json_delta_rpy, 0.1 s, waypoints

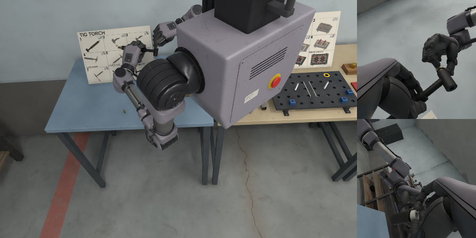R 531 -26 1171, 40 63 -66, -29 77 56, 7, tips 16 30 109, 22 59 110, 5 44 66, -12 41 59, -28 39 53. L 573 23 1153, 59 -72 -37, -16 34 -93, 14, tips 16 -31 124, 22 -60 125, 5 -60 125, -12 -59 122, -30 -55 109. Base. Camera -337 416 1803, 54 -33 -78, -59 -81 -7

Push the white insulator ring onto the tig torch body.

{"right": {"position": {"x": 0.2, "y": 0.4, "z": -1.4}, "rotation": {"roll": -1.0, "pitch": -0.1, "yaw": 0.1}, "grip": 0.00, "thumb": {"thumb_x": 0.9, "thumb_y": 3.9, "thumb_z": -1.1}, "index": {"index_x": 0.0, "index_y": -3.2, "index_z": -1.4}, "middle": {"middle_x": 0.0, "middle_y": 0.5, "middle_z": -0.5}, "ring": {"ring_x": -0.2, "ring_y": 0.8, "ring_z": -1.3}, "little": {"little_x": -0.2, "little_y": -0.1, "little_z": -0.4}}, "left": {"position": {"x": -0.2, "y": 0.0, "z": 0.6}, "rotation": {"roll": 0.0, "pitch": -0.1, "yaw": 0.0}, "grip": 0.00, "thumb": {"thumb_x": 4.6, "thumb_y": -39.0, "thumb_z": -19.1}, "index": {"index_x": -2.0, "index_y": 23.1, "index_z": -10.2}, "middle": {"middle_x": 0.0, "middle_y": 11.5, "middle_z": -5.2}, "ring": {"ring_x": 0.0, "ring_y": 5.1, "ring_z": -1.9}, "little": {"little_x": -0.4, "little_y": 0.1, "little_z": 0.0}}}
